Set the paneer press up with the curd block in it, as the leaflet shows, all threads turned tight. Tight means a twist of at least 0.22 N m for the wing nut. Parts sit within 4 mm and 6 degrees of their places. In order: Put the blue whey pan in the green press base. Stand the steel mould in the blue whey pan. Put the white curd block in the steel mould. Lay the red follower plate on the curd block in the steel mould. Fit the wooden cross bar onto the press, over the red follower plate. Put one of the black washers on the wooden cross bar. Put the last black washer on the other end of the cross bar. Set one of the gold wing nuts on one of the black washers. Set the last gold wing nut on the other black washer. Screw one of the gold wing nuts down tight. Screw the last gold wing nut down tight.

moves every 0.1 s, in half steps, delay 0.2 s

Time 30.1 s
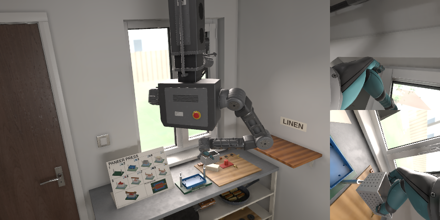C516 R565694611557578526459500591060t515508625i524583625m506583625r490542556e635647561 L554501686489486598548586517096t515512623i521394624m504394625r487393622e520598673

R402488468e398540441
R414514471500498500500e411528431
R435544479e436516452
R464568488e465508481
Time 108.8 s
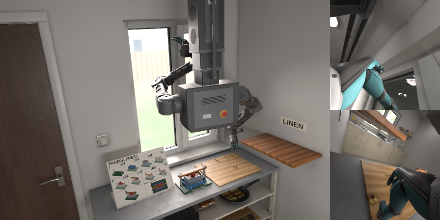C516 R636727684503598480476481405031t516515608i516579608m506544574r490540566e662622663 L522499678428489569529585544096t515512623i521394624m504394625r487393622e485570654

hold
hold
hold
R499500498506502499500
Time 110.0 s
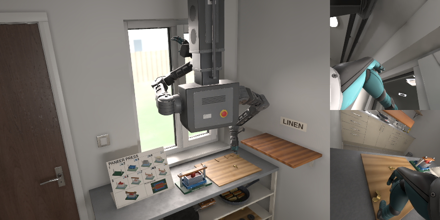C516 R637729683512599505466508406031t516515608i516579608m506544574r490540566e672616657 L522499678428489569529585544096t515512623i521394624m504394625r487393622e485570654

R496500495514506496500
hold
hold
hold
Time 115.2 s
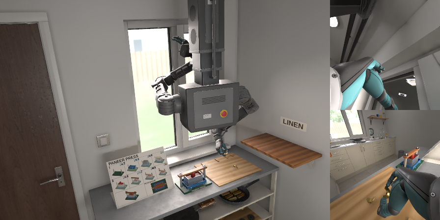C516 R606718653551577462441499419022t517521606i517572608m507545563r490542556e655625666 L522499678428489569529585544096t515512623i521394624m504394625r487393622e485570654

R437484448475516479500e456532500
R437484448475518479500e457532498
R437484448475518479500
R437484449475516479500t500507499i502490495r499501500
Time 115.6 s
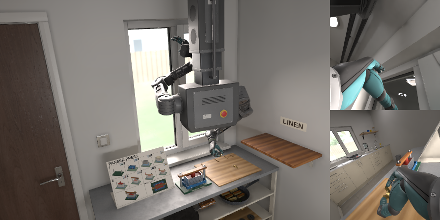C516 R592713641556559442431495427022t517521606i517572608m507545563r490542556e645632667 L522499678428489569529585544096t515512623i521394624m504394625r487393622e485570654

R437484448475516479500
R437484448475518479500
R438484447474518477500e466528483
R440484446474516477500e466526483
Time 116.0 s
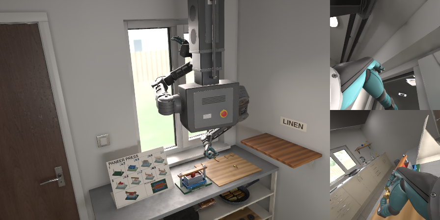C516 R580709630557540428423494436022t517521607i517571608m507545563r490543556e636639665 L522499678428489569529585544096t515512623i521394624m504394625r487393622e485570654

R438484447475516479500e469528479
R441484448476516480500e474528477
R445486452477516480500
R458500462484512483500
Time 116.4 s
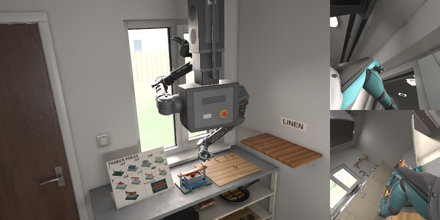C516 R565704617551512415414497449022t517521607i517571608m507545563r489543556e629645661 L522499678428489569529585544096t515512623i521394624m504394625r487393622e485570654

R473514475489508490500
R486512489
R497504497
hold
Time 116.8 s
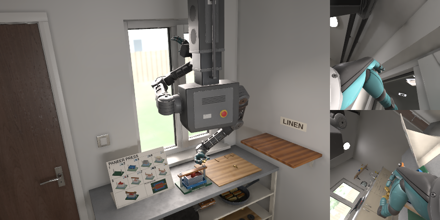C516 R556703609544496410410501456022t517521607i517571608m507545563r489543556e624650656 L522499678428489569529585544096t515512623i521394624m504394625r487393622e485570654

hold
R502506499496500502500
R503510497494500501500
R502512495491500500500
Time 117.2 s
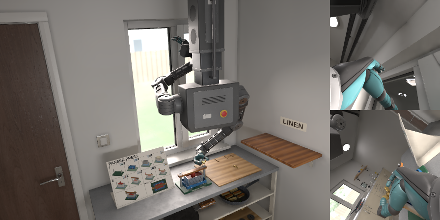C516 R555704608543494410410501457022t517521607i517571608m507545563r489543556e623651655 L522499678428489569529585544096t515512623i521394624m504394625r487393622e485570654

R503514497
R502514499496500500500
R501512502
R500508500
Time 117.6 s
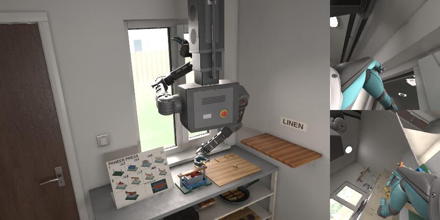C516 R555706607543490410410499457022t517521607i517571608m507545563r489543556e621653653 L522499678428489569529585544096t515512623i521394624m504394625r487393622e485570654

hold
hold
R500500500512500501500
R503500501520498500500
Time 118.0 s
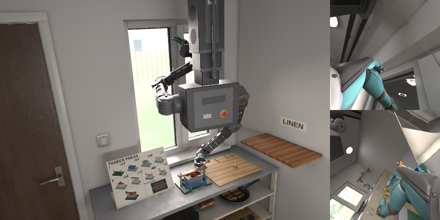C516 R555707607543489410410499457023t518520607i517571607m507545563r489543556e619654652 L522499678428489569529585544096t515512623i521394624m504394625r487393622e485570654

R502500504515498500500t497508497
R497500503506500499500i501492497
R496502502i502491496
R496502500
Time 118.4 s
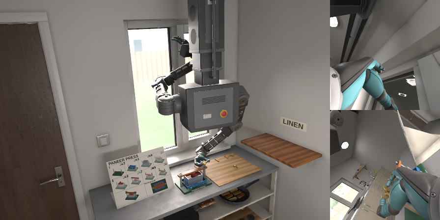C516 R555707608544497410410502456023t518520608i517571607m507545563r489543556e622652654 L522499678428489569529585544096t515512623i521394624m504394625r487393622e485570654

R494500496
R497500493i501491497
R499502494
R502502495
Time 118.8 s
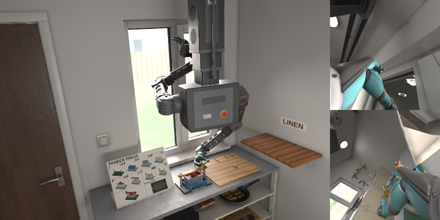C516 R555707608544498410410503456022t516520607i518571607m507545563r489543556e622652654 L522499678428489569529585544096t515512623i521394624m504394625r487393622e485570654

R505502496
R506502499
R503502501
R497500503t502506499e494496507
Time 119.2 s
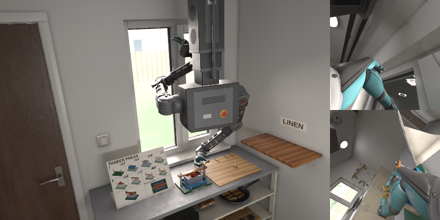C516 R555707607544498410410503456022t516521607i517571608m507545563r489543556e622652654 L522499678428489569529585544096t515512623i521394624m504394625r487393622e485570654

Rt502504500i500495499e494496507
Rt502503500i500496499
Rm500500501r501499501
Rm500500502
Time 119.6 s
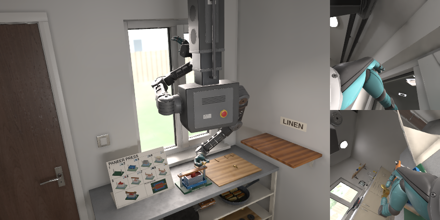C516 R555708607544498410410503456019t516522607i517569607m507545563r489543556e622651655 L522499678428489569529585544096t515512623i521394624m504394625r487393622e485570654

R500500500502500499500
R500498500505500496500
R501498502510500493500
R502496504517498488500
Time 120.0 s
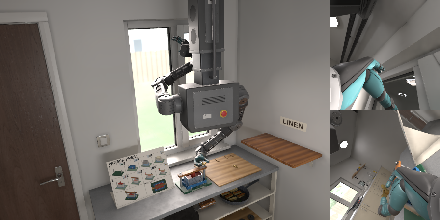C516 R555708607544498410410503456019t516522607i517569608m507545564r490542557e622651655 L522499678428489569529585544096t515512623i521394624m504394625r487393622e485570654

R503496503521498484500
R504498505523498483500
R504500505521498484500
R502500504518498487500
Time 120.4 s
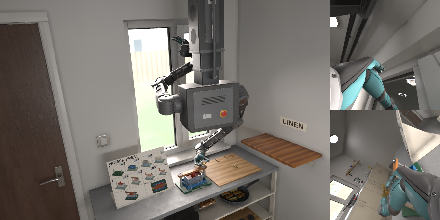C516 R555707608544505411411516457019t517522607i517569608m507545565r490542557e625648659 L522499678428489569529585544096t515512623i521394624m504394625r487393622e485570654

R499500503514498492500
hold
hold
R501500497
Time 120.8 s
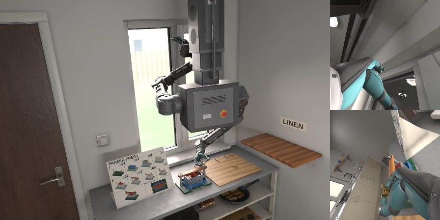C516 R556707608546512412414529458019t517522607i517569608m507545565r490542557e627644663 L522499678428489569529585544096t515512623i521394624m504394625r487393622e485570654

hold
hold
hold
R500502500
